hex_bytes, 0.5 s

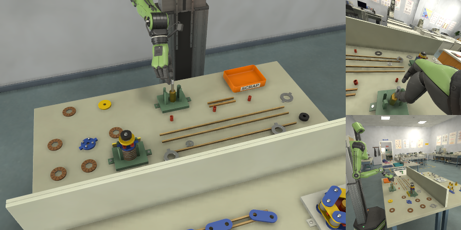R -21 809 981, 27 96 -8, -23 -2 -97, 16, tips 15 25 124, 15 69 125, 7 43 73, -10 40 66. Base. Camera 1749, -1 72 69, 100 1 0

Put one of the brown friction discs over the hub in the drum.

401A8098F7FD7E8B74D438008008008008008007F380B80D800800800800800800
